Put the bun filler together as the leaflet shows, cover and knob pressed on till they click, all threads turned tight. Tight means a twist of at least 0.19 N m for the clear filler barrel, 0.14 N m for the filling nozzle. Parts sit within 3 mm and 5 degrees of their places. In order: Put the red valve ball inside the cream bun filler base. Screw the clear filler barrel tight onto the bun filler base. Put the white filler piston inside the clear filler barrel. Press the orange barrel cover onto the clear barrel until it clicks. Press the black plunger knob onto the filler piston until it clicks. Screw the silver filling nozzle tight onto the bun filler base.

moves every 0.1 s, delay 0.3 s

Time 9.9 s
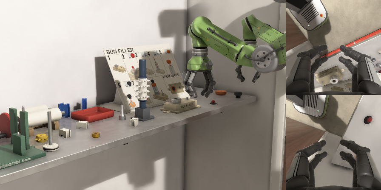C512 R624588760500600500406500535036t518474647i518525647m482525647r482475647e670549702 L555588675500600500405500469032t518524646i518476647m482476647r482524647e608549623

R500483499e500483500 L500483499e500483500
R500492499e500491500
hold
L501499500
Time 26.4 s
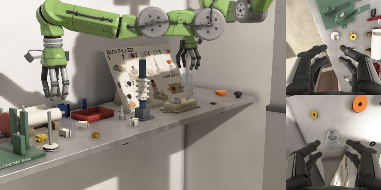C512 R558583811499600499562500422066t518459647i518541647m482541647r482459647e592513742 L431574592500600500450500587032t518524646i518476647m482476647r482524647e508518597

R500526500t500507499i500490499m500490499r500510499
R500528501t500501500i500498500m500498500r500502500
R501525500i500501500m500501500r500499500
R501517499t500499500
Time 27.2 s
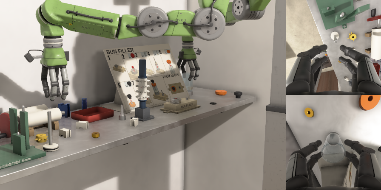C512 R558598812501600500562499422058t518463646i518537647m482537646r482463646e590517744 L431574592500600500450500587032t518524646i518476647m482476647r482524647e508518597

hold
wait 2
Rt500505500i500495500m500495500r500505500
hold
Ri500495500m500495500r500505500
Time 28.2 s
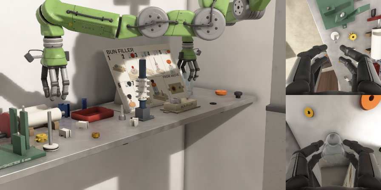C512 R558598812500600500562500422048t518468646i518532647m482532646r482468646e590517744 L431574592500600500450500587032t518524646i518476647m482476647r482524647e508518597

Rt500503500i500494499m500495499r500505499
Rt500509498i500486497m500487497r500512497
Rt500514496i500479494m500479494r500520494
Rt500514496i500479494r500520494
Rr500520494
R502492499i500480494
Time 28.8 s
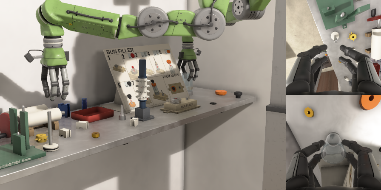C512 R558598812500600500562500422041t519472646i518529647m482528646r482472646e590517744 L431574592500600500450500587032t518524646i518476647m482476647r482524647e508518597

R502480498
R505467493500497500500
R511456484500492500500
R520456471500484500500
R529467458500477500500
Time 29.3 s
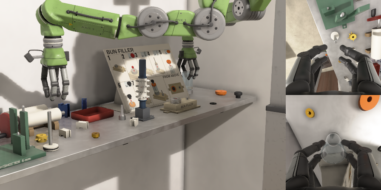C512 R558593811500600500562500422041t519472646i518529647m482528646r482472646e591517741 L431574592500600500450500587032t518524646i518476647m482476647r482524647e508518597

R531481448499471500500
R528490443498467499500
R516496441498464498500
R501500438498463499500e513515453 Le499499501
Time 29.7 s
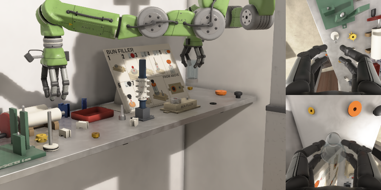C512 R568577795499600502583502445041t519472646i518529647m482528646r482472646e601521724 L431574592500600500450500587032t518524646i518476647m482476647r482524647e508518597

R487502438498463499500
R477503440498464499500
R469503444499465499500
R465505446499466499500
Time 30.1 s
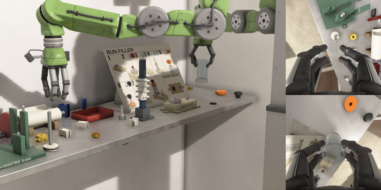C512 R571576773500600502599501487041t519472646i518529647m482528646r482472646e608526703 L431574592500600500450500587032t518524646i518476647m482476647r482524647e508518597

R463505448499468500500
R462505449498469500500
R462504451498470500500
R464504454499471500500
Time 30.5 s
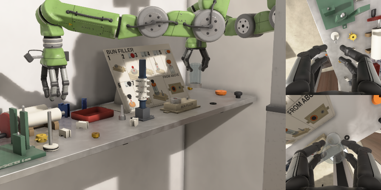C512 R557578751501600502594499535041t519472646i518529647m482528646r482472646e608526692 L431574592500600500450500587032t518524646i518476647m482476647r482524647e508518597

R470503461499476501500
R478502471499482501500
R487501483499489501500
R496500493
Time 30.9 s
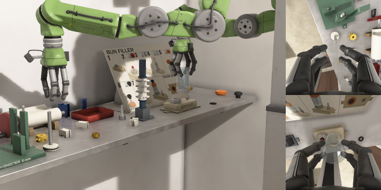C512 R540580730501600501569498573041t519472646i518529647m482528646r482472646e605526689 L431574592500600500450500587032t518524646i518476647m482476647r482524647e508518597

R500499498
hold
hold
hold
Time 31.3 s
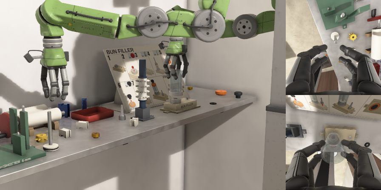C512 R537581725501600501561499579041t519472646i518529647m482528646r482472646e604526688 L431574592500600500450500587032t518524646i518476647m482476647r482524647e508518597

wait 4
R502499501
hold
R502499501
hold
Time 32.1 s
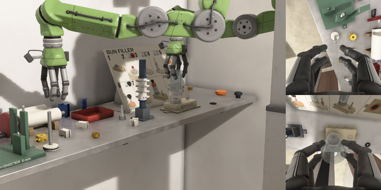C512 R536581725500600500562499579041t519472646i518529647m482528646r482472646e604526688 L431574592500600500450500587032t518524646i518476647m482476647r482524647e508518597

hold
R502507500
R502515500
R502517500
R502513501500500501500
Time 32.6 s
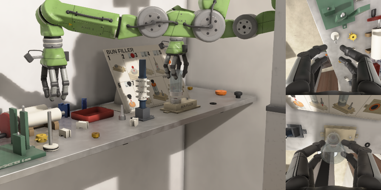C512 R537581725500600500562499579041t519472646i518529647m482528646r482472646e604527688 L431574592500600500450500587032t518524646i518476647m482476647r482524647e508518597

R502508500
hold
R502502500
hold
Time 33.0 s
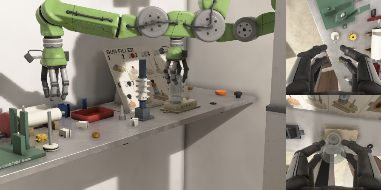C512 R537587725500600500561500579041t519472646i518528646m482528646r482472646e604530688 L431574592500600500450500587032t518524646i518476647m482476647r482524647e508518597

hold
R502502500500514500500t499512497i501481495m501483495r501518495
R502502500500530500500
R502502500500545500500t499511497i501482495m501484496r501517495
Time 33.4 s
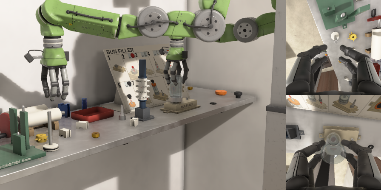C512 R537587725500600500561500579041t519472646i518528646m482528646r482472646e604530688 L431574592500600500450500587032t518524646i518476647m482476647r482524647e508518597

R502502501499554500500t500511497i501483495m501484496r501517495
R502502501499559500500i501483495m501484496r501516495
R502502501500561500500i501483495m501485496r501516495
R502502501500561499500
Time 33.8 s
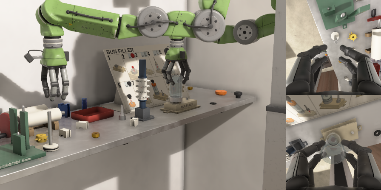C512 R537587725499600500594501533041t518471646i518528646m482528646r482472646e604533688 L431574592500600500450500587032t518524646i518476647m482476647r482524647e508518597

R502501501500560500500
R502501501500560500500i501484496m501485496r501516496
R502501501500561500500
R502502501500561500500
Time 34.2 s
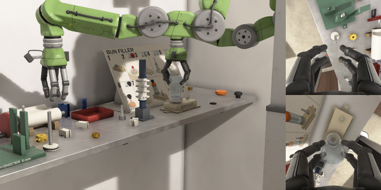C512 R537587725500600500586500449041t519472646i518528646m482528646r482472646e604537688 L431574592500600500450500587032t518524646i518476647m482476647r482524647e508518597

R502501501500560500500
R503501501500560500500
R503501501499561500500
R503501501499561500500
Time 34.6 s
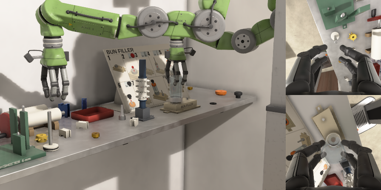C512 R537587725500600500518501402041t519472646i518529646m482528646r482472646e603541689 L431574592500600500450500587032t518524646i518476647m482476647r482524647e508518597

R503501501500560500500
R503501500500560500500
R503501500500560500500
R503501500500561500500
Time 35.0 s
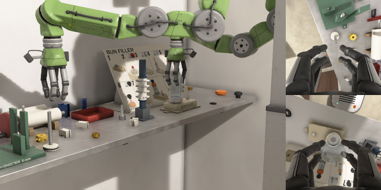C512 R537587726499600500429500430041t519472646i518529646m482529646r482472646e602546689 L431574592500600500450500587032t518524646i518476647m482476647r482524647e508518597

R503501500500560499500e497504501
R503501500499560500500e498501501
R502501500499558500500e499499500
R502501500500551500500
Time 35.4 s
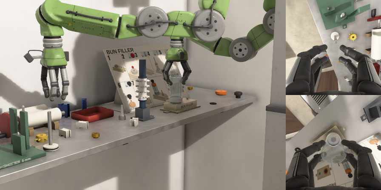C512 R537588726500600500400500499041t519472646i518529646m482529646r482472646e601549690 L431574592500600500450500587032t518524646i518476647m482476647r482524647e508518597

R502501500500539500500
R502501500500522500500
R502501500500509500500
hold
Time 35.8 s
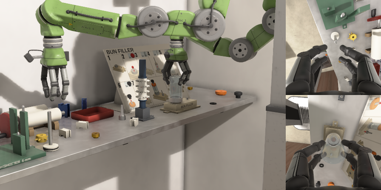C512 R537588725500600500424499565041t519472646i518529646m482529646r482472646e601550690 L431574592500600500450500587032t518524646i518476647m482476647r482524647e508518597

hold
R502501500500498500500t500508498i501487497m501488497r501512497
Rt500503499i500496499m500496499r500504499
R502501500500498500500t500499500i500501500m500501500r500499500
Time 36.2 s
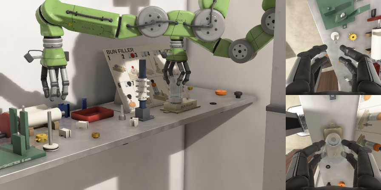C512 R537588725499600500430499571041t519472646i518529646m482529646r482472646e601550690 L431574592500600500450500587032t518524646i518476647m482476647r482524647e508518597

R502501500499496500500t500499500i500501500m500501500r500499500
R502501500500484500500t500498500i500501500m500502500r500498500
R501502501500470500500t500497500i500502500m500502500r500498500
R501502500500455500500t500494500i500505500m500505500r500494500
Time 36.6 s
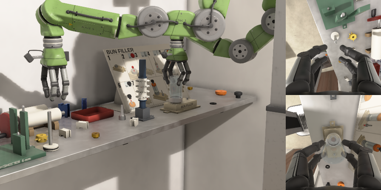C512 R537588725499600500426500568045t519470646i518531646m482530646r482470646e601550690 L431574592500600500450500587032t518524646i518476647m482476647r482524647e508518597

R501501500500445500500t499494500i500505500m500505500
R501500500500441500500t499497500i500503500
R501499500500441500500m500502500
R502499500500441500500
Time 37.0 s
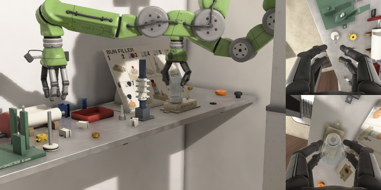C512 R537589726500600500401500517054t519465646i518535646m482534646r482466646e602548690 L431574592500600500450500587032t518524646i518476647m482476647r482524647e508518597

R501499500500441500500
R501500500500440500500
R501500500500440500500
R502499500500441500500
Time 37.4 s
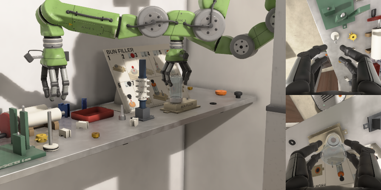C512 R537589726500600500422500437056t518464646i518536646m482536646r482465646e602545689 L431574592500600500450500587032t518524646i518476647m482476647r482524647e508518597

R502499500500441501500
R502500500500441501500
R502500500500441500500
R501499500500441500500
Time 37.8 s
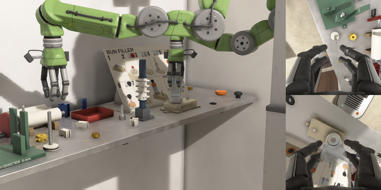C512 R537589725500600500498500400056t518464646i518536646m482536646r482464646e603541689 L431574592500600500450500587032t518524646i518476647m482476647r482524647e508518597

R501499500500441500500
R502499500500441501500
R502499500500440501500
R502500501500440500500
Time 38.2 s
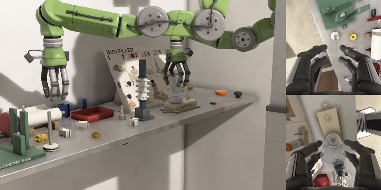C512 R537589725500600500574500433056t518464646i518536646m482536646r482464646e603538689 L431574592500600500450500587032t518524646i518476647m482476647r482524647e508518597

R501500501500441500500
R501500500500441500500
R502500500500442501500
R502499500500450501500e501499500
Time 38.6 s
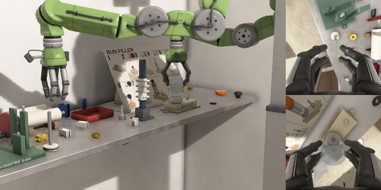C512 R537589726500600500599500512056t518464646i518536646m482536646r482464646e604534688 L431574592500600500450500587032t518524646i518476647m482476647r482524647e508518597

R502499500500461500500e499504500
R501499500500478500500
hold
hold
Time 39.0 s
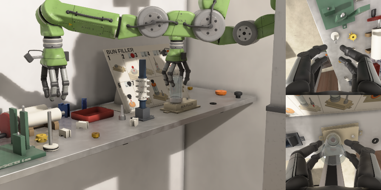C512 R537589725500600500566500575056t518464646i518536646m482536646r482464646e604533688 L431575592500600500450500587032t518524646i518476647m482476647r482524647e508518597

hold
Rt500502500i500497500m500497500r500502500
R502500500500501500500t500504500i500495500m500495500r500505500
hold
R501500500500502500500t500504500i500495500m500495500r500504500
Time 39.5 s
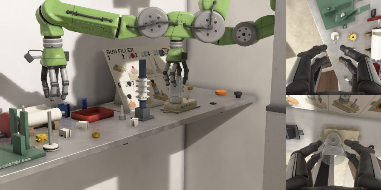C512 R537589726500600500561500579055t518465646i518536646m482536646r482465646e604533688 L431574592500600500450500587032t518524646i518476647m482476647r482524647e508518597

Rt500504500i500495500m500495500r500504500
Ri500495500r500504500
R502499500500501501500t500501500i500498500m500498500r500502500
R502499500500504501500t500505499i500491498m500491498r500508498
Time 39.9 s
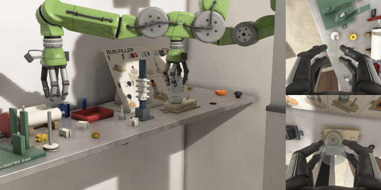C512 R537589725500600500563500578045t518469646i518530647m482530647r482470646e604534688 L431574592500600500450500587032t518524646i518476647m482476647r482524647e508518597

R502500500500516500500t500510498i500485496m500485496r500515496
R501500500500529500500t500512497i500483495m500483495r500517496
R501499500500543500500m500485496
R501499500500554500500
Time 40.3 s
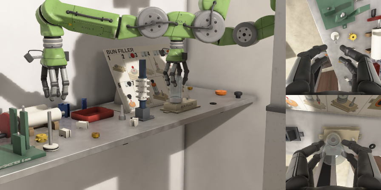C512 R537589726500600500574500567042t518470646i518528646m482528646r482471646e604534688 L431574592500600500450500587032t518524646i518476647m482476647r482524647e508518597

R501499500500559500500t500510498m500485496r500515496
R501499500500559500500
R501499501500559500500
R501499501500559500500
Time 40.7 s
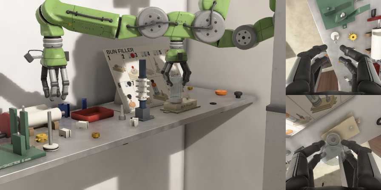C512 R537589725500600500600500508041t518471646i518528646m482528646r482471646e604538688 L431574592500600500450500587032t518524646i518476647m482476647r482524647e508518597

R501499501500559500500
R501499501500559500500
R501499501500559500500
R501499501500559500500
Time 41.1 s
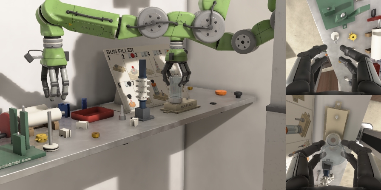C512 R537589725500600500563500423041t518471646i518528646m482528646r482471646e603542689 L431574592500600500450500587032t518524646i518476647m482476647r482524647e508518597

R501499501500560500500
R501499501500559500500
R502499500500559500500
R502499500499559500500
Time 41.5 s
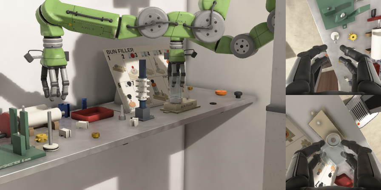C512 R537589725500600500483500401041t518471646i518528646m482528646r482471646e602546689 L431574592500600500450500587032t518524646i518476647m482476647r482524647e508518597

R501499501499559500500
R502499500500559500500e498502501
R502499500500559500500
R502499500500559500500e498500501
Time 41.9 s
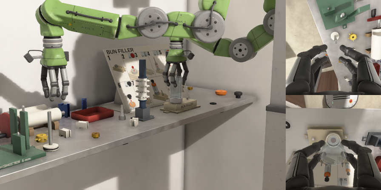C512 R536589725500600500421500439041t518471646i518528646m482528646r482471646e601550690 L431574592500600500450500587032t518524646i518476647m482476647r482524647e508518597

R502499500500560500500e499499500
R502499500500558501500e499499500
R502499500500550501500
R501499500500539500500e498502501
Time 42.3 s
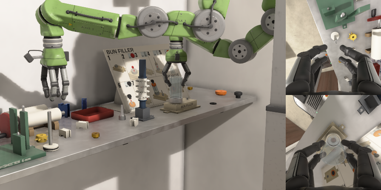C512 R537589725500600500402500521041t518471646i518528646m482528646r482471646e601550690 L431574592500600500450500587032t518524646i518476647m482476647r482524647e508518597

R501499500500522500500
hold
hold
hold
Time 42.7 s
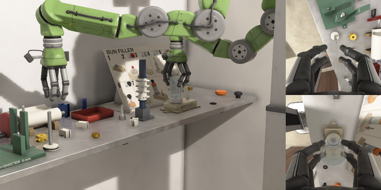C512 R537589725500600500428500570041t518471646i518528646m482528646r482471646e601551690 L431574592500600500450500587032t518524646i518476647m482476647r482524647e508518597

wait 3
R501498500
hold
hold
Rt500505498i500492498m500492498r500508498
Rt500501500i500499500m500499500r500501500
R501498500500499500500t500499500i500501500m500501500r500499500
R501499500500496500500t500499500i500502500m500502500r500499500
R501499500500485500500t500498500i500502500m500502500r500498500
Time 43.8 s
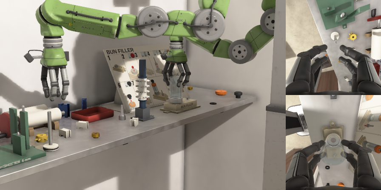C512 R537589726500600500429500570043t518470646i518529646m482529646r482470646e601551690 L431574592500600500450500587032t518524646i518476647m482476647r482524647e508518597

R502498500500471500500t500498500i500503500m500503500r500498500
R502498500500456500500t500495500i500505500m500505500r500496500
R502499500500446500500t500496500r500496500
R502499500500442500500r500497500
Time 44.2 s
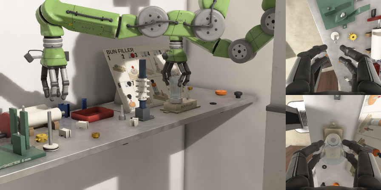C512 R536589725500600500415500553048t519468646i518531647m482531646r482467646e601550690 L431574592500600500450500587032t518524646i518476647m482476647r482524647e508518597

R502500500500440500500i500502500
R501500500500440500500
R501499500500441500500
R501499500500441500500
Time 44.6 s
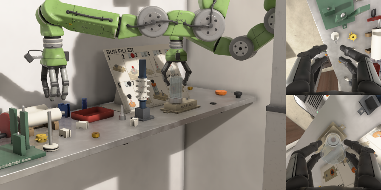C512 R537588725500600500403500475055t519464646i518535647m482535646r482464646e602547689 L431574592500600500450500587032t518524646i518476647m482476647r482524647e508518597

R502499500500441500500
R502500500500441500500
R502500500500441500500
R501500501500440500500
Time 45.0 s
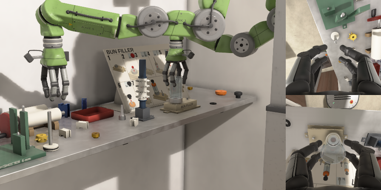C512 R536588725500600500456500410056t519464646i518536647m482535646r482464646e602543689 L431574592500600500450500587032t518524646i518476647m482476647r482524647e508518597

R501499500500440500500
R502499500500441500500
R502499500500441501500
R502500500500441500500
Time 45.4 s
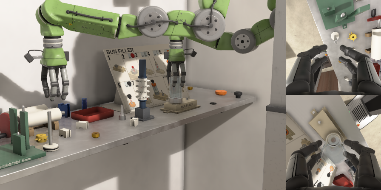C512 R536588725500600500549500413056t519464646i518536647m482535646r482464646e603540689 L431574592500600500450500587032t518524646i518476647m482476647r482524647e508518597

R501499500500441500500
R501500500500441500500
R501500500500440500500
R502500500500440500500
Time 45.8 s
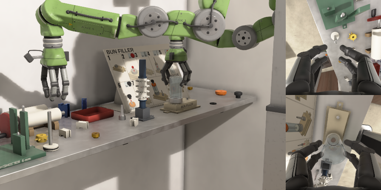C512 R536588725500600500598500480056t519464646i518536647m482535646r482464646e604536688 L431574592500600500450500587032t518524646i518476647m482476647r482524647e508518597

R502499500499442500500
R502499501500450500500e499499501
R502499500500462501500
R501499500500478501500
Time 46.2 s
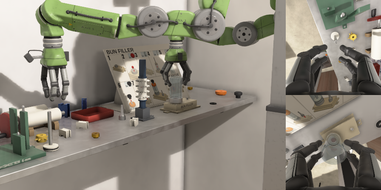C512 R536588725500600500585500552056t519464646i518536647m482535646r482464646e604532688 L431574592500600500450500587032t518524646i518476647m482476647r482524647e508518597

hold
hold
R502500500
Rt500503500i500497500m500498500r500503500
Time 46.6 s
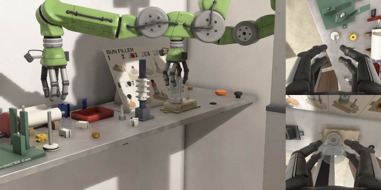C512 R536588725500600500561500579056t519464646i518536647m482535646r482464646e604533688 L431574592500600500450500587032t518524646i518476647m482476647r482524647e508518597

Rt500505500i500495500m500495500r500505500
R501500500500501500500
R501500500500502500500t500505500i500495500m500495500r500505500
Rt500505500i500495500m500495500r500505500
R502499500500501500500t500505500i500495500m500501500r500505500
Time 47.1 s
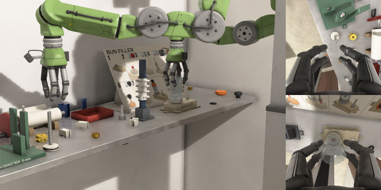C512 R536588725500600500562500579047t519468646i518532647m482532646r482468646e604533688 L431574592500600500450500587032t518524646i518476647m482476647r482524647e508518597

R502499500500501500500t500502500i500497500m500497500r500503500
R502500500500502500500t500506499i500491498m500490498r500509498
R502500500500504500500t500510497i500484496m500482496r500515496
R502500500500515500500t500512496i500482495m500482495r500517495
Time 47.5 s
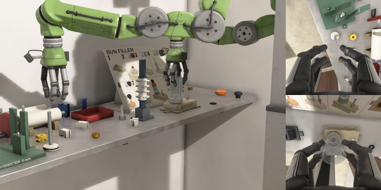C512 R536588725500600500563500578044t519471647i518530647m482532647r482470647e604533688 L431574592500600500450500587032t518524646i518476647m482476647r482524647e508518597

R502499500500529500500
R501499500500544500500i500484495
R501499500500554500500m500484496
R501499500500558501500
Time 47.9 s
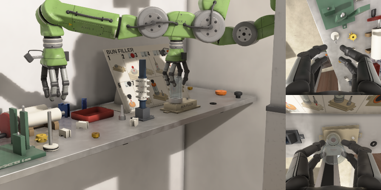C512 R536589726500600500583500556040t519472646i518528646m482529646r482471646e604534688 L431574592500600500450500587032t518524646i518476647m482476647r482524647e508518597

R501499500500559501500
R501499500500559500500
R501499500500559500500
R501499500500559500500
